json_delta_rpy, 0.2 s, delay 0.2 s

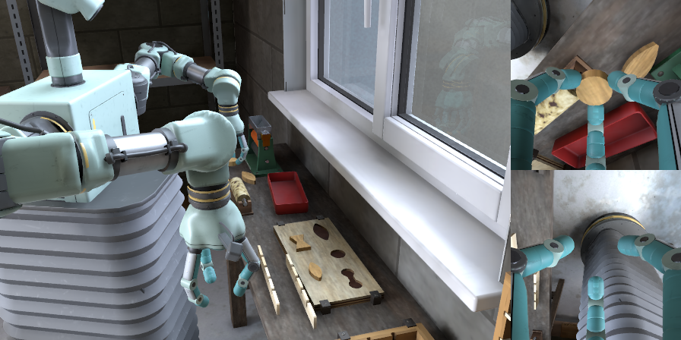R 403 -317 1001, 0 0 -100, -100 -7 0, 49, tips 0 -33 147, 28 16 147, -28 16 147. L 233 489 877, 0 0 -100, -15 99 0, 30, tips 0 22 146, 21 -12 146, -20 -12 146. Base. Camera 596 -927 1472, -18 90 -40, 98 18 -4

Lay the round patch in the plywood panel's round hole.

{"right": {"position": {"x": 0.4, "y": 0.1, "z": -0.1}}, "left": {"position": {"x": 31.3, "y": -37.3, "z": 1.1}, "grip": 0.11}}
